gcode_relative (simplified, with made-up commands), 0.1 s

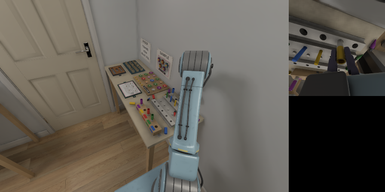R 438 -393 51, 0 -1 -100, -87 -50 0, 17. Camera 15 147 663, 67 -34 -66, -45 -89 0

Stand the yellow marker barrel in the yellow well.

G91 G1 X0.6 Y0.4 Z-0.3 A0.0 B0.0 C0.0 S11.5
